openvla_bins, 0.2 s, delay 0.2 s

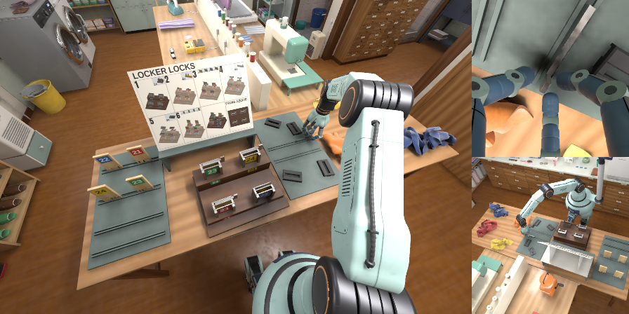R 376 -116 887, 0 56 83, -30 -79 53, 22, tips 0 -26 147, 13 8 146, -14 8 146. Base. Camera 715, 0 -56 -83

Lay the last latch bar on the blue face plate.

128 128 128 128 128 128 22 128 130 128 126 127 128 130 127 128 128 128 128
